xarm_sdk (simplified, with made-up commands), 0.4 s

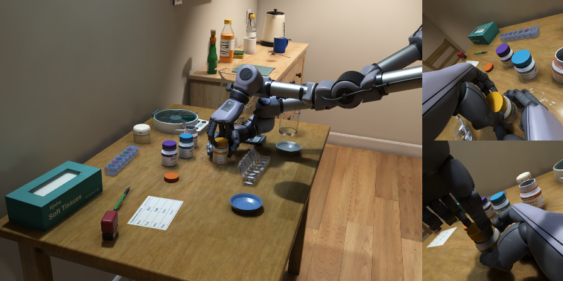R 714 131 35, 7 90 -42, 100 -8 0, 43, tips 16 17 124, 23 75 125, 5 75 125, -12 43 56, -28 40 51. L 716 132 82, 0 0 -100, -59 -81 0, 37, tips 14 -20 124, 23 -72 125, 5 -72 125, -12 -43 56, -28 -40 51. Base. Camera 458 1448 640, 20 -90 -39, -97 -23 3
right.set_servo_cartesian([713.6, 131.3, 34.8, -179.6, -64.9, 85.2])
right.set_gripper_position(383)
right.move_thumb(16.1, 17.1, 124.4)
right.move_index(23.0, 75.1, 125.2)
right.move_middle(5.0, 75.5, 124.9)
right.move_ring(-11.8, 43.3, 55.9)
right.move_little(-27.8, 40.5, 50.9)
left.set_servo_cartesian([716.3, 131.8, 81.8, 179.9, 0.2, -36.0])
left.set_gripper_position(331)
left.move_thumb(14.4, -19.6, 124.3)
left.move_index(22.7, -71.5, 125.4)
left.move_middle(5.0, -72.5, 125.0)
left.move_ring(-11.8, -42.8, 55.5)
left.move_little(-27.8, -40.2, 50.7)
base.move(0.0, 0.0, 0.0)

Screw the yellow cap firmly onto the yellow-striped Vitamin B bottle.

right.set_servo_cartesian([713.2, 131.6, 34.9, -179.9, -64.9, 85.4])
right.set_gripper_position(254)
right.move_thumb(19.9, 56.1, 111.3)
right.move_index(21.1, 54.4, 120.2)
right.move_middle(5.0, 54.9, 117.9)
right.move_ring(-11.7, 43.4, 55.9)
right.move_little(-27.6, 40.6, 51.0)
left.set_servo_cartesian([714.8, 131.5, 79.2, 180.1, 0.6, -36.0])
left.set_gripper_position(197)
left.move_thumb(17.2, -37.5, 120.3)
left.move_index(22.7, -64.2, 124.4)
left.move_middle(5.0, -64.1, 123.0)
left.move_ring(-11.5, -42.1, 56.2)
left.move_little(-27.3, -39.4, 51.4)
base.move(0.1, 0.2, 0.0)
